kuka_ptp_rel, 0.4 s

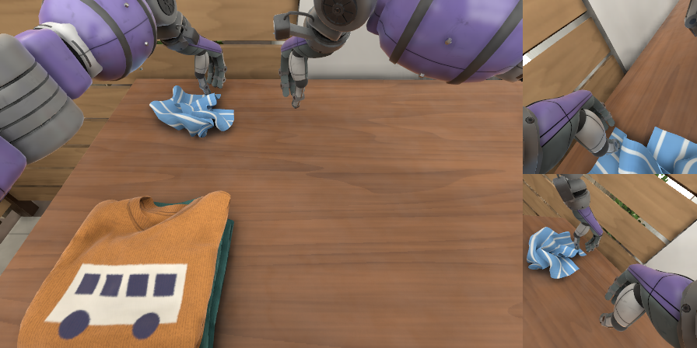R joints 127 32 -83 91 -116 71 -133, 646 -62 87, 0 0 -100, 97 25 0, 26, tips 15 27 124, 21 67 125, 4 67 125, -13 68 122. L joints 123 13 -76 30 88 -57 -18, 775 120 35, 0 -1 -100, -86 51 0, 25, tips 15 -27 124, 21 -67 125, 4 -67 126, -13 -68 122. Torso joints 251. Base. Head 0 49. Camera 210 0 349, 66 0 -75, 0 -100 0

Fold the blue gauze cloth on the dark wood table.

R: PTP_REL {A1 -0.30, A2 -1.64, A3 -0.20, A4 -2.29, A5 -0.29, A6 -0.63, A7 -0.49}
R: GRIP(25.8)
L: PTP_REL {A1 -1.63, A2 -0.14, A3 0.32, A4 -0.25, A5 -0.44, A6 1.41, A7 -0.52}
L: GRIP(25.4)
